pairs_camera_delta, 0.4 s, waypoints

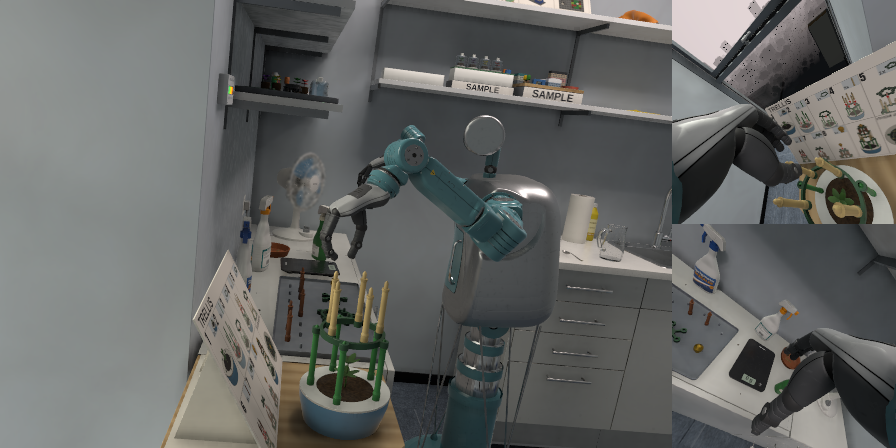R 147 -131 2008, -12 97 20, -99 -14 6, 96, tips 15 -12 123, 21 106 124, 4 106 125. L 10 53 1055, -15 97 17, 82 3 57, 32, tips 15 -23 124, 21 -70 126, 4 -70 125. Base. Camera 607, 12 -97 -20

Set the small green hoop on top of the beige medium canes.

R: position x=+0 y=+0 z=+0 | L: position x=-4 y=+32 z=+144 rotation rx=-2.0 ry=+18.8 rz=+3.1 thumb thumb_x=+0 thumb_y=+0 thumb_z=+0 index index_x=+0 index_y=+0 index_z=+0 middle middle_x=+0 middle_y=+0 middle_z=+0 | base forward=+0 left=+0 turn_left=+0.0
